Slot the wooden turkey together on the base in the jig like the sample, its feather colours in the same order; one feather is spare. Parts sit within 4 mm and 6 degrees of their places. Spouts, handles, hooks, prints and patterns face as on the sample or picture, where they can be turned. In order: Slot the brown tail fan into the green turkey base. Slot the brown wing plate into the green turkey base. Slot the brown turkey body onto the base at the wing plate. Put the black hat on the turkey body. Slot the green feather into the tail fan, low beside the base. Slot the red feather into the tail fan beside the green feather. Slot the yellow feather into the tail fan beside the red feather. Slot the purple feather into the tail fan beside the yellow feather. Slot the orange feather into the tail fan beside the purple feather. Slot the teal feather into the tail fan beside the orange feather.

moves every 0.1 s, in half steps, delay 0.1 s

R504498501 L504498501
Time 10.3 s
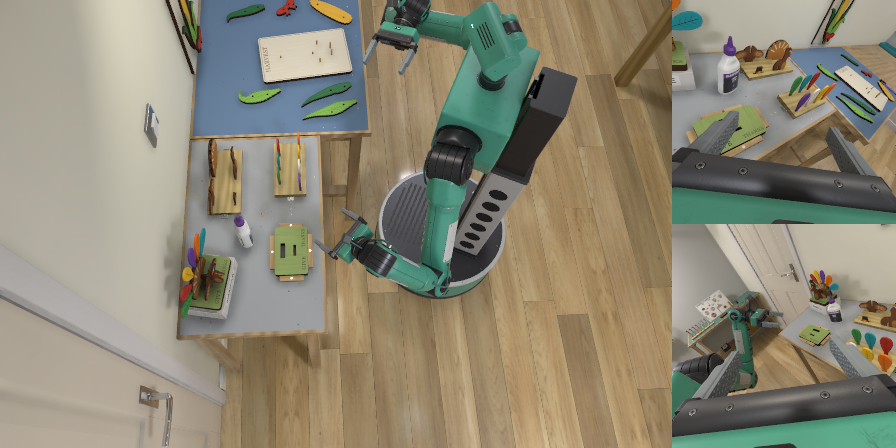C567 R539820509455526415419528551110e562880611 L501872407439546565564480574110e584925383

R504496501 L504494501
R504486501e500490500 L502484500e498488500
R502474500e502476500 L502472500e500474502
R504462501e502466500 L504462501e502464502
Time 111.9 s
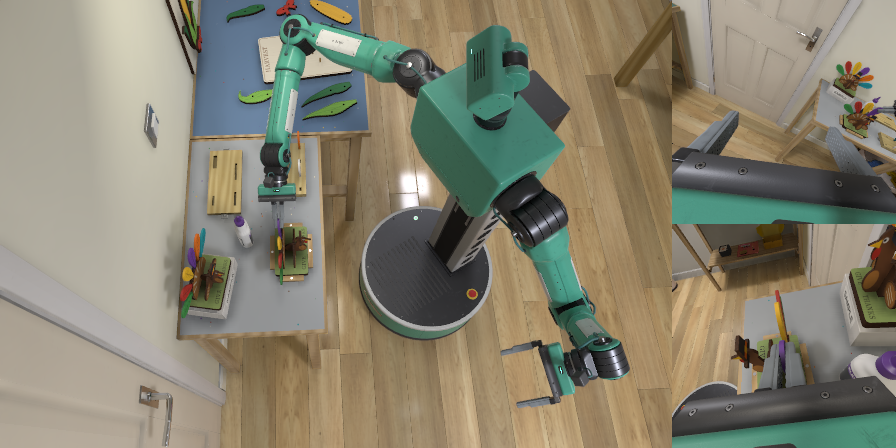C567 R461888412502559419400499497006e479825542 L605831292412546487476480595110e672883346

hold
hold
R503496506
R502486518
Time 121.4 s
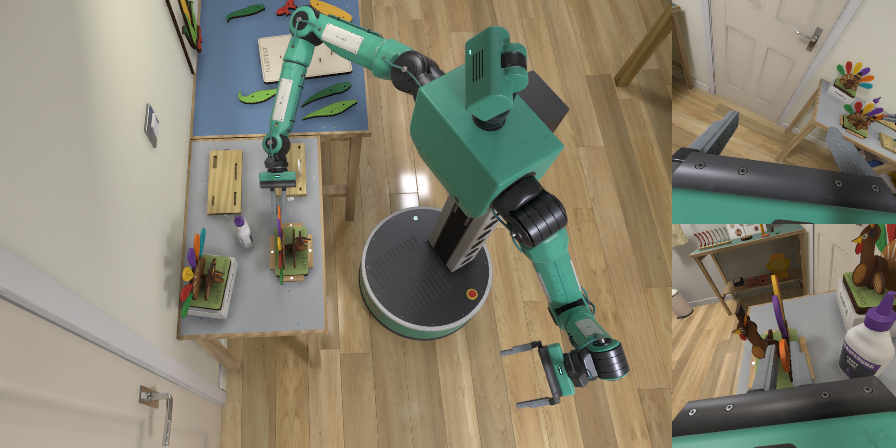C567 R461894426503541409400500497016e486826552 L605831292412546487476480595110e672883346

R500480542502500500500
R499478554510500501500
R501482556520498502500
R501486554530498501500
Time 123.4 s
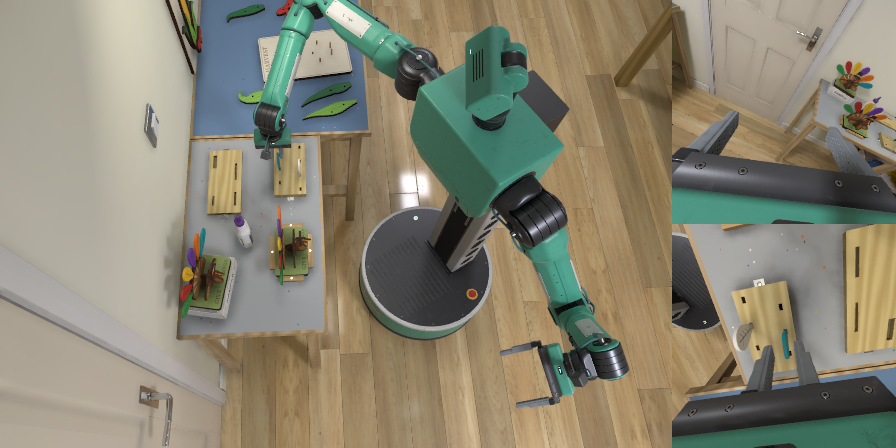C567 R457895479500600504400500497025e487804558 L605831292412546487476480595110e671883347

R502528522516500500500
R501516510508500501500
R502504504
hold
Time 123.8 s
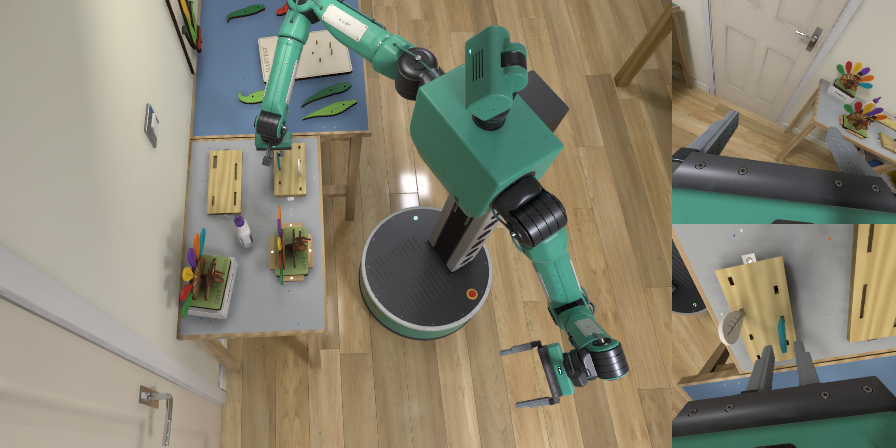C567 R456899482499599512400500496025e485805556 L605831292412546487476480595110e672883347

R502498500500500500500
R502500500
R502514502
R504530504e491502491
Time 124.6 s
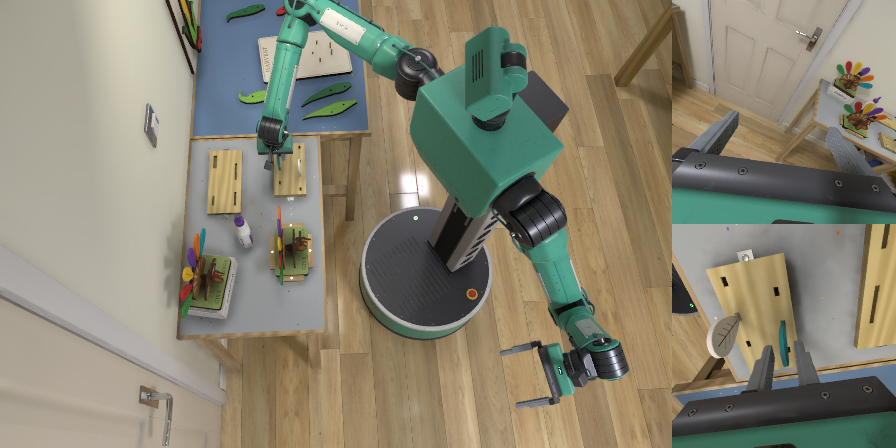C567 R457907483500599512400500496025e483806553 L605831292412546487476480595110e672883346

hold
R502498500500500500475
R502498500
hold
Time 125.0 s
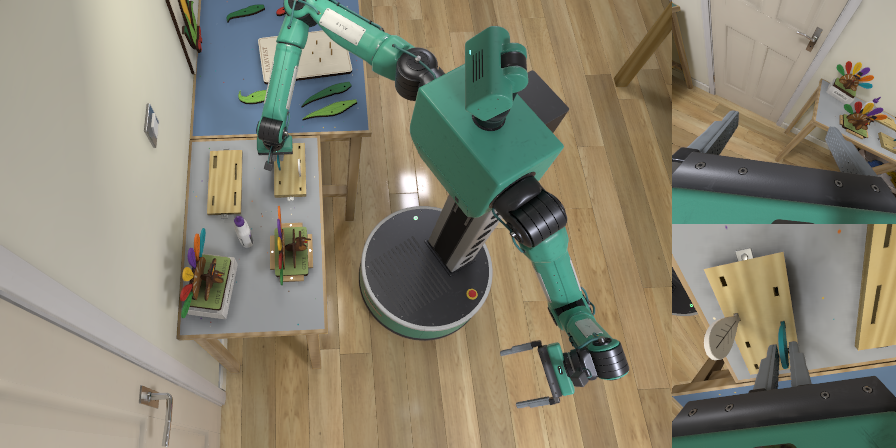C567 R457907483500599512400500496006e483806553 L605831292412546487476480595110e672883346

hold
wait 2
R502478502
R502458500498500500500
R505454489490500499500
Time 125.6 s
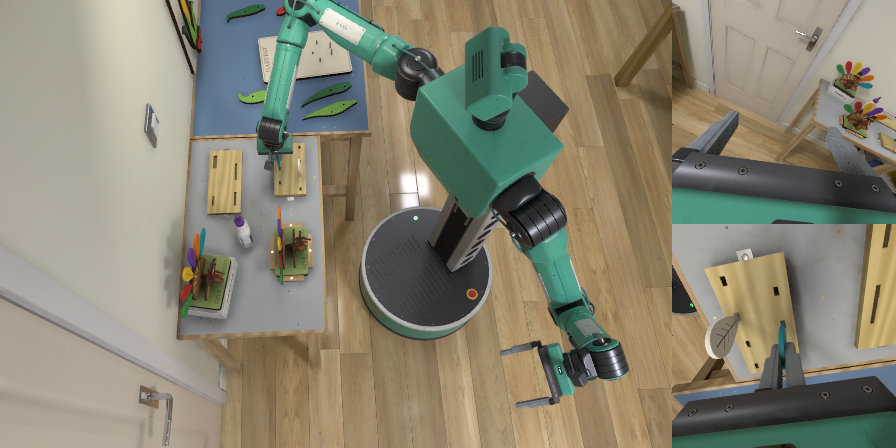C567 R457906483500599512400500496005e484806554 L605831292412546487476480595110e672883346

R506460479480500500500
R505472469472500499500
R506482461466500497500
R508490457464500500500
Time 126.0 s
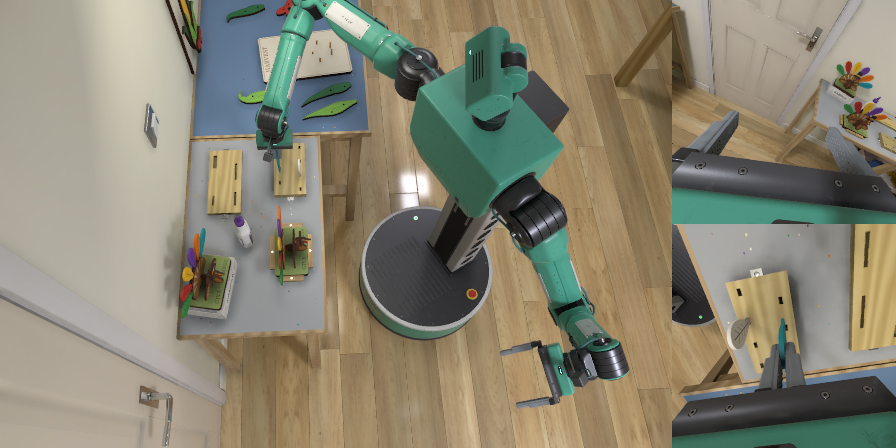C567 R458897478500600495400500496005e490805560 L605831292412546487476480595110e672883346

R508496457464500500500
R508500459466500499500
R506500461466500499500
R504502463464500498500
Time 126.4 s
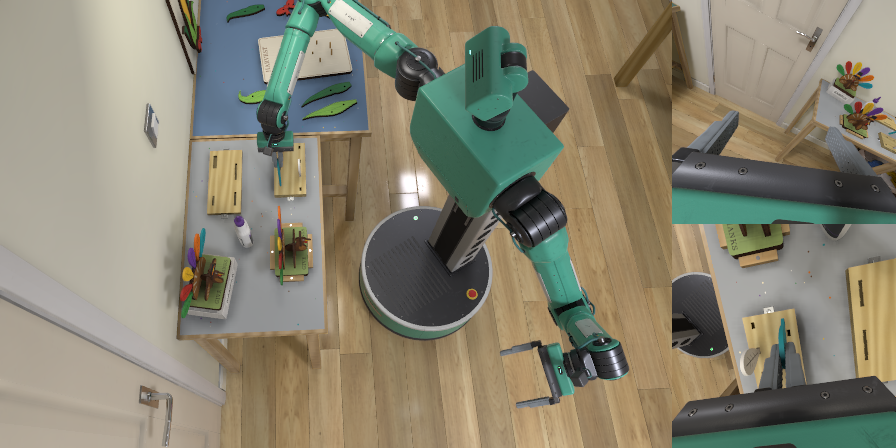C567 R459896469501596472400500496005e492805563 L605831292412546487476480595110e672883346

R504504463464500498500
R504506463464500500500
R507506465464500500500
R507508465464500500500
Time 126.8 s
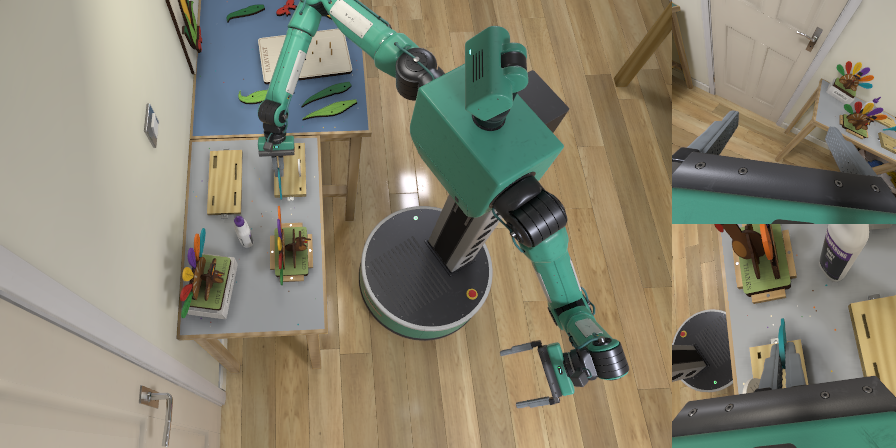C567 R460898460502583444400500496005e494807564 L605831292412546487476480595110e672883346

R505508465464500500500
R504510463466500497500
R502510464466500499500
R500510464468500501500
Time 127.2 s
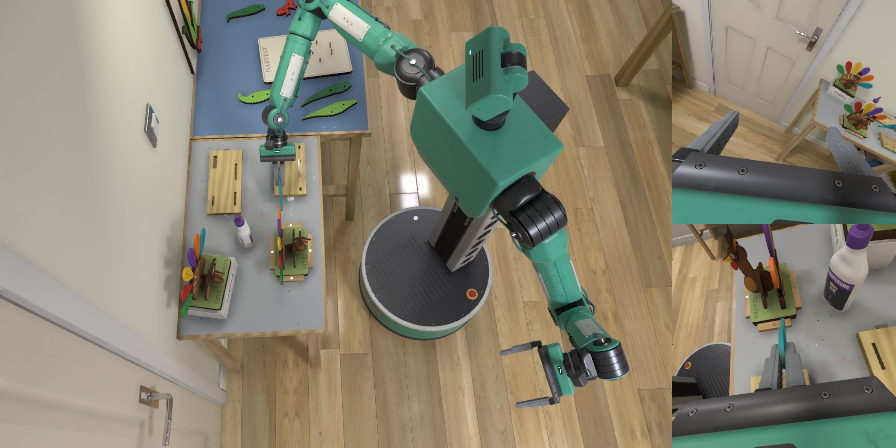C567 R460900453503567426400500496005e492810562 L605831292412546487476480595110e672883346

R503508468474500501500
R503506472484500500500
R504506476492502499500
R503502486
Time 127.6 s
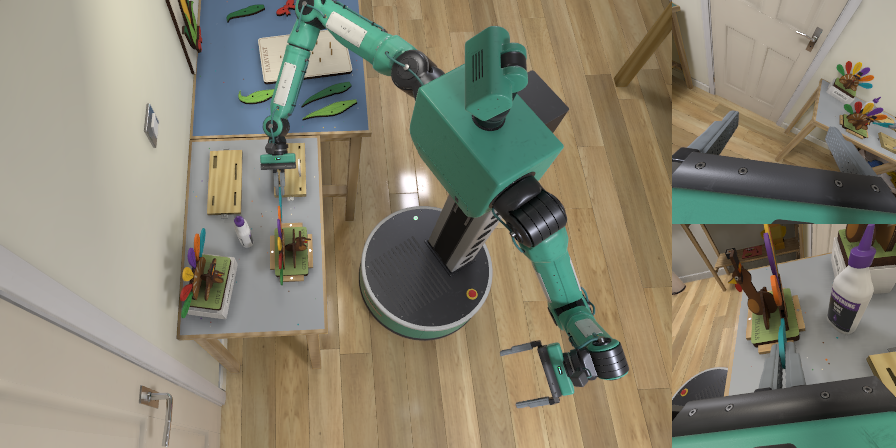C567 R460903445503552415400500496005e490819559 L605831292412546487476480595110e672883346

hold
R502498500
hold
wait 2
R502498500500498502500
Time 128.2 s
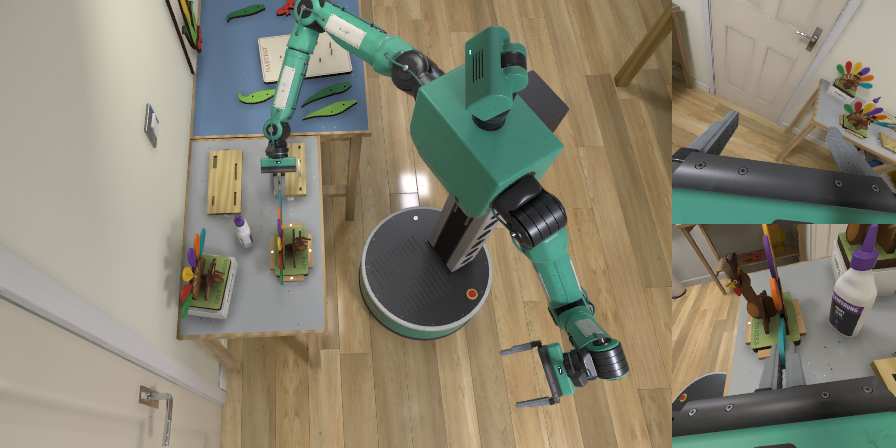C567 R460903444503552414400500497005e490819559 L605831292412546487476480595110e672883346

R501500494
R499500490502498502500
R499502490
R501502490
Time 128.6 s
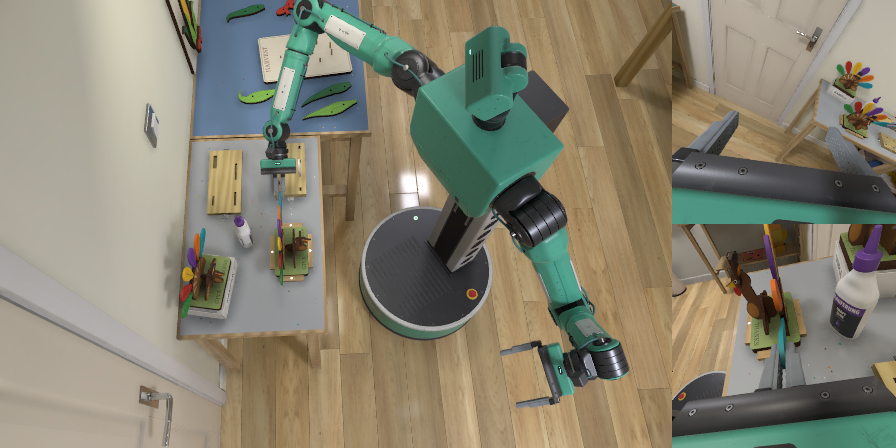C567 R460903443503552415400499496005e489819558 L605831292412546487476480595110e672883346

R503502492
R503502492
R503504492
R503504490
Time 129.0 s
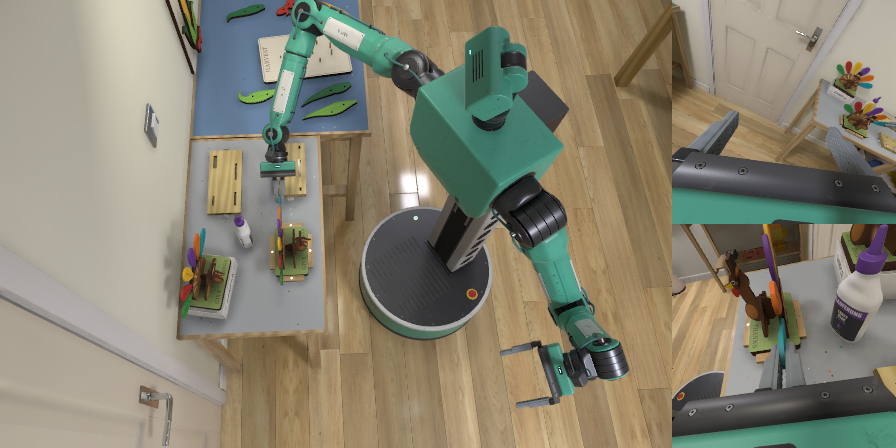C567 R460904440503553415400499495005e488820556 L605831292412546487476480595110e672883346

R503504490
R501504490
R503504490
R503504490e489500487
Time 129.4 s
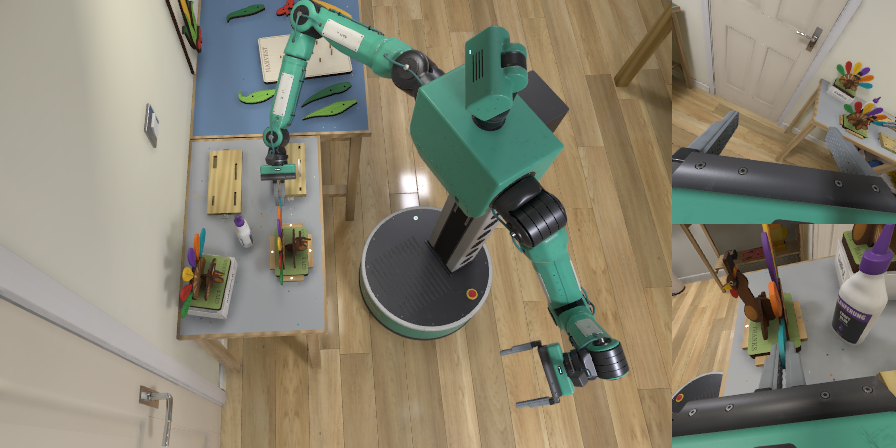C567 R460905438503553415400499495005e487822555 L605831292412546487476480595110e672883346

R503504490
R501502490
R503502490
R503504490
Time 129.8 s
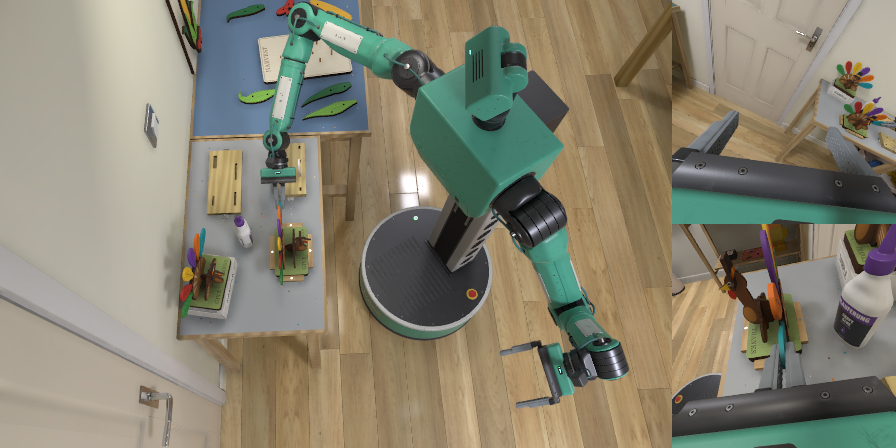C567 R460906436503553415400499495005e485822553 L605831292412546487476480595110e672883346

R503504490
R503504488
R502506484
R502508480
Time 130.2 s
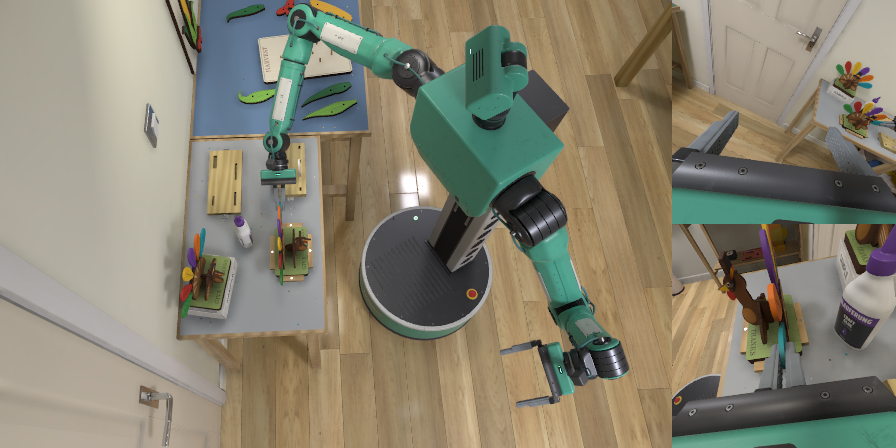C567 R460907435503552415400499495005e485823552 L605830292412546487476480595110e671883346

hold
hold
hold
R503504492
R502500502502500500511
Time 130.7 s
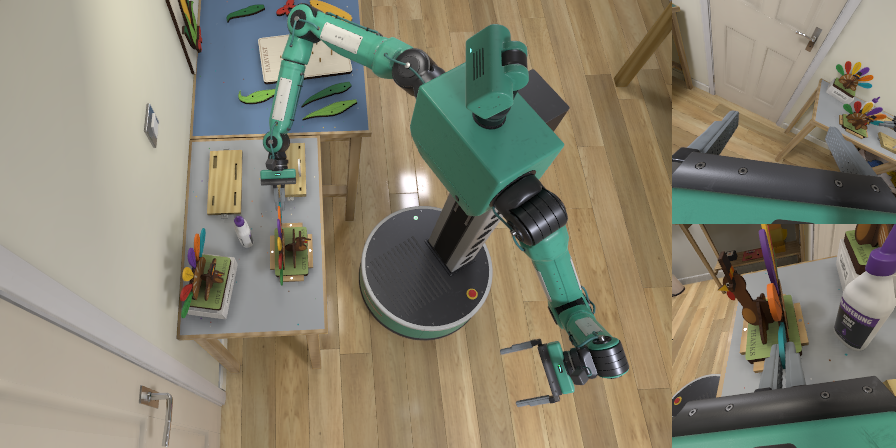C567 R460907435503552415400499495005e485823551 L605830293412546487476481595110e671883346

R502498504
hold
hold
R501496508
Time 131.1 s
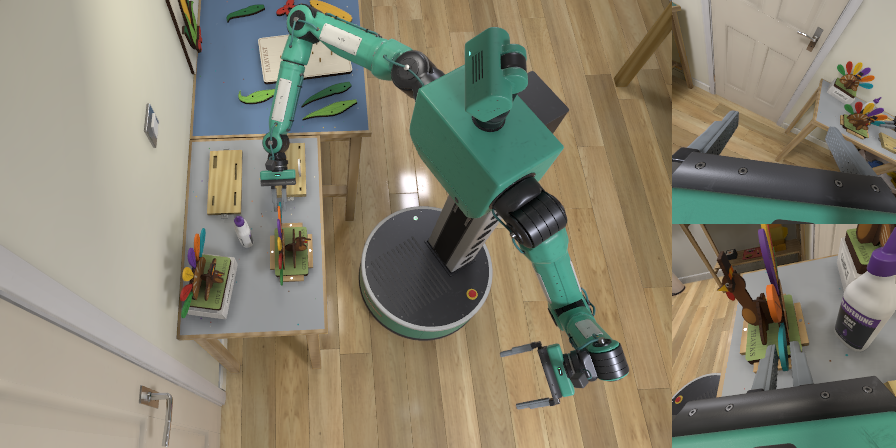C567 R460907435504553415400499495016e485823552 L605831291412546487475480595110e672883346

R500486522
R500472538500500500524
R505458550
R509446555500500500540
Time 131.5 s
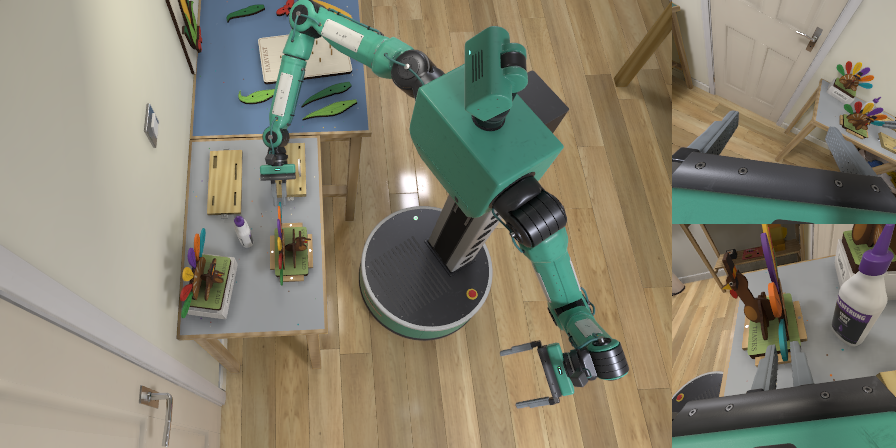C567 R460904440503553415400499495026e487819555 L605831292412546487476480595110e672883346

R517430551500500500540
R522420540
R519432530
R512452521
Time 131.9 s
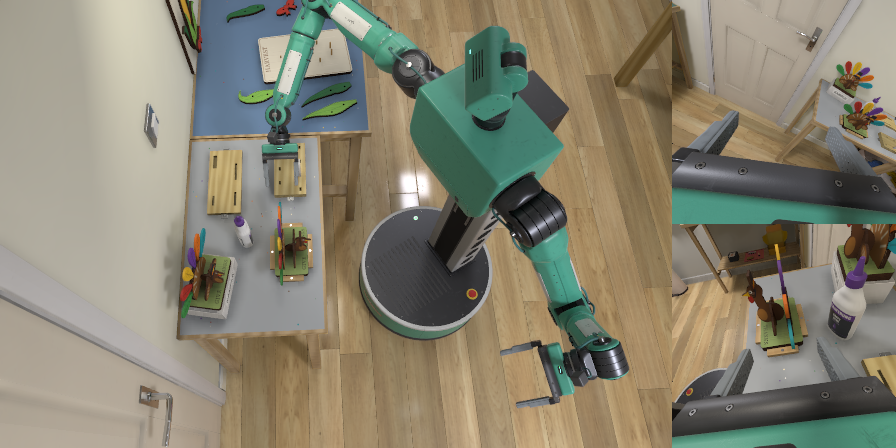C567 R463889451503553415400499496081e497809566 L605831292412546487476480595110e672883346

R507474511
hold
hold
hold
